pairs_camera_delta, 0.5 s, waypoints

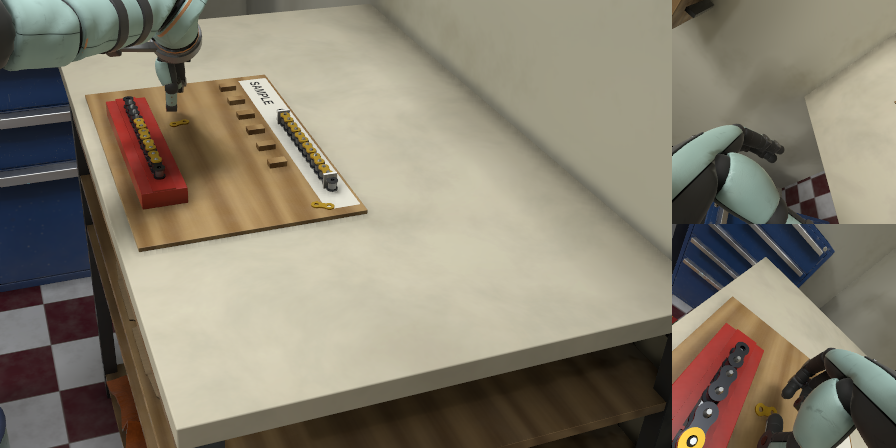R -225 -164 1280, -4 84 53, -9 -54 84, 10, tips 15 23 91, 14 55 92, 6 36 62. L -425 -564 1331, -4 84 54, -73 34 -59, 81, tips 13 10 103, 18 -89 104, 3 -90 105. Camera 1426, 4 -84 -54

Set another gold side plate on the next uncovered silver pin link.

R: position x=+4 y=+11 z=+27 rotation rx=+0.8 ry=-13.2 rz=-8.5 grip=+1 thumb thumb_x=+0 thumb_y=+0 thumb_z=+0 index index_x=+1 index_y=+0 index_z=+0 middle middle_x=+0 middle_y=+0 middle_z=+0 | L: position x=+0 y=+0 z=+1
